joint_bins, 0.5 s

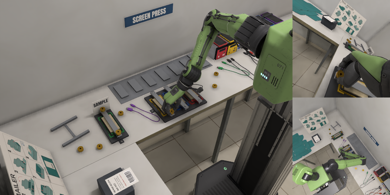R joints -51 61 122 -36 65, 275 -352 51, 1 0 -100, 100 -10 1, 17, tips 12 31 124, 25 62 125, 6 64 124, -10 42 56. Torso joints 789. Base. Camera 899 438 1128, -37 -61 -70, -85 52 -1

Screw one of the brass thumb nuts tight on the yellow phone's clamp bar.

151 90 139 62 144 5 129 128 128 128 128 128 128 128 128 128 129 128 127 128 128 128
